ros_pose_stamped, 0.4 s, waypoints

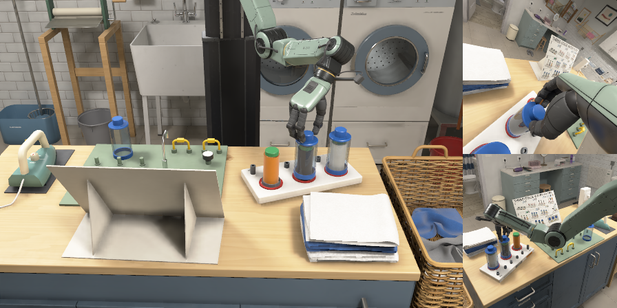R 680 192 1051, 0 0 -100, 53 -85 0, 43, tips 19 25 149, 31 86 150, 8 88 150, -13 49 74. Camera 1926 -94 1725, -86 3 -51, 5 100 -2
pose: {position: {x: 0.6801, y: 0.1915, z: 1.0512}, orientation: {x: 0.962, y: 0.275, z: -0.002, w: 0.000}}
gripper: {position: 0.0431}
thumb: {thumb_x: 0.0191, thumb_y: 0.0248, thumb_z: 0.1487}
index: {index_x: 0.0311, index_y: 0.0864, index_z: 0.1500}
middle: {middle_x: 0.0081, middle_y: 0.0875, middle_z: 0.1500}
ring: {ring_x: -0.0133, ring_y: 0.0495, ring_z: 0.0745}

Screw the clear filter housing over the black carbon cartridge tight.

pose: {position: {x: 0.6805, y: 0.1903, z: 1.0507}, orientation: {x: 0.829, y: 0.559, z: 0.002, w: 0.002}}
gripper: {position: 0.0426}
thumb: {thumb_x: 0.0195, thumb_y: 0.0252, thumb_z: 0.1487}
index: {index_x: 0.0310, index_y: 0.0865, index_z: 0.1500}
middle: {middle_x: 0.0081, middle_y: 0.0874, middle_z: 0.1503}
ring: {ring_x: -0.0133, ring_y: 0.0486, ring_z: 0.0786}
